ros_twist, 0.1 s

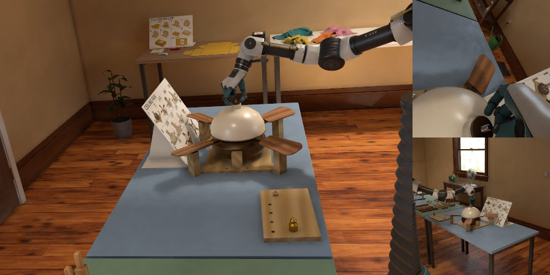R 472 -634 983, -2 -1 -100, 96 28 -2, 26, tips 16 19 108, 16 76 108, 6 44 65, -10 42 58, -22 41 52. Base. Camera 1140 863 1524, -31 -87 -38, -93 37 -9

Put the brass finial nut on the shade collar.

twist: {linear: {x: -0.003, y: 0.002, z: 0.014}, angular: {x: 0.00, y: 0.00, z: 0.00}}
gripper: {position: 0.027}
thumb: {thumb_x: 0.000, thumb_y: 0.000, thumb_z: 0.000}
index: {index_x: 0.000, index_y: 0.000, index_z: 0.000}
middle: {middle_x: 0.000, middle_y: 0.003, middle_z: 0.016}
ring: {ring_x: 0.000, ring_y: -0.003, ring_z: 0.014}
little: {little_x: 0.000, little_y: 0.000, little_z: 0.000}
cmd_vel: {linear: {x: 0.000, y: 0.000}, angular: {z: 0.00}}
